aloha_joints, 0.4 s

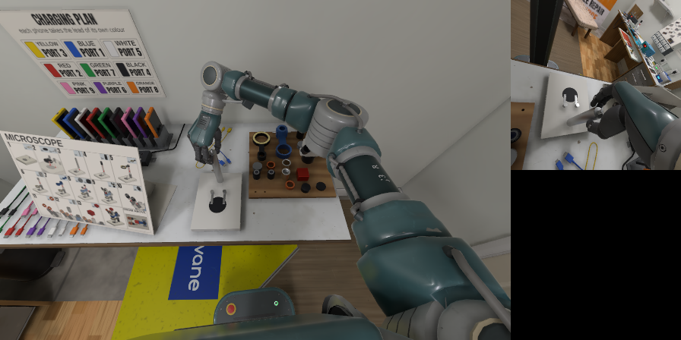R joints 80 8 -83 59 116 -93 -94, 521 81 173, 0 0 -100, -82 57 0, 28, tips 15 25 124, 23 68 125, 7 68 125, -10 40 66, -22 39 59. Torso joints 686. Base. Head -6 55. Camera 120 -14 639, 58 -6 -81, -10 -99 0
[1.402, 0.144, -1.454, 1.023, 2.022, -1.616, -1.648, 0.29, 0.015, 0.025, 0.124, 0.023, 0.068, 0.125, 0.007, 0.068, 0.125, -0.010, 0.040, 0.066, -0.022, 0.039, 0.059, 0.686, 0.000, 0.000, 0.000, -0.103, 0.953]

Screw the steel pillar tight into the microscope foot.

[1.416, 0.158, -1.479, 1.039, 2.049, -1.580, -1.613, 0.21, 0.015, 0.029, 0.124, 0.023, 0.063, 0.125, 0.007, 0.064, 0.125, -0.010, 0.040, 0.066, -0.021, 0.039, 0.059, 0.685, 0.000, 0.000, 0.000, -0.103, 0.953]
